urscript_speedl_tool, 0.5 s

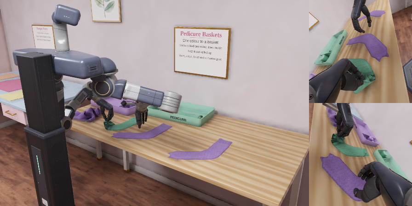R -107 664 1553, 0 100 1, -13 -1 99, 35, tips 15 22 124, 21 72 125, 4 71 125, -12 71 121, -28 74 109. L -327 687 1700, -5 100 -4, -100 -5 2, 0, tips 9 -43 124, 18 -51 126, 3 -54 127, -13 -47 122, -28 -49 109. Base. Camera 751, -1 32 95, 100 2 0

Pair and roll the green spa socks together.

speedl(in_tool([0.000, 0.000, 0.000, 0.00, 0.00, 0.00]), a=5) # right
rq_move(163) # right
set_thumb([0.000, 0.000, 0.000]) # right
set_index([0.000, 0.000, 0.000]) # right
set_middle([0.000, 0.000, 0.000]) # right
set_ring([0.000, 0.000, 0.000]) # right
set_little([0.000, 0.000, 0.000]) # right
speedl(in_tool([0.001, -0.032, -0.012, -0.23, 0.01, -0.05]), a=5) # left
rq_move(255) # left
set_thumb([0.000, 0.000, 0.000]) # left
set_index([0.000, 0.000, 0.000]) # left
set_middle([0.000, 0.000, 0.000]) # left
set_ring([0.000, 0.000, 0.000]) # left
set_little([0.000, 0.000, 0.000]) # left
set_base([0.000, 0.000, 0.000])
